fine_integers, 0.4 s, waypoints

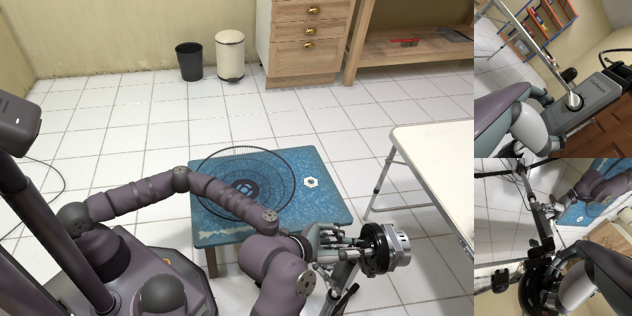R 359 -548 798, 62 -78 0, 55 44 -71, 23, tips 15 19 139, 23 56 139, 6 58 139, -10 36 57, -23 35 52. L 418 -529 545, -41 -91 0, -91 41 0, 47, tips 16 -17 140, 24 -78 141, 6 -78 141, -9 -37 58, -23 -36 52. Camera -80 -558 1406, 57 45 -69, 61 -79 -2
35920,-54839,79844,988,17269,-12959,2266,1522,1890,13936,2347,5561,13926,631,5750,13949,-962,3627,5744,-2331,3533,5158,41805,-52862,54511,8907,-13849,8881,4652,1580,-1661,13952,2399,-7821,14099,649,-7804,14118,-904,-3665,5765,-2309,-3608,5161

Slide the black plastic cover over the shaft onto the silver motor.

36458,-55584,79743,977,17338,-12905,816,1612,3434,13689,2338,5283,13902,614,5171,13802,-964,3631,5737,-2334,3535,5152,41475,-52370,54419,8824,-13869,8787,3159,1734,-4777,13048,2175,-5567,13521,546,-5568,13398,-903,-3673,5767,-2313,-3614,5163
